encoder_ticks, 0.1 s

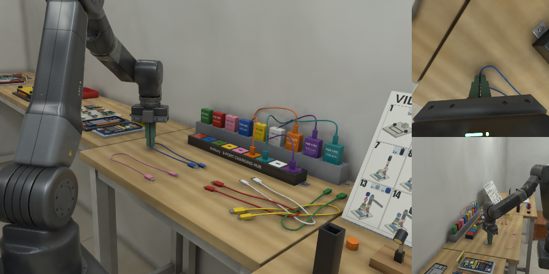R joints -38 33 83 0 63 -7, 491 252 21, 0 0 -100, 71 -70 0, 2. Torso joints 304. Base. Camera -130 -672 385, 65 70 -29, 74 -67 4
1618,2428,2995,2048,2770,1964,2,304,0,0,2048

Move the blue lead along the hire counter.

1618,2428,2996,2048,2770,1964,23,304,0,0,2048
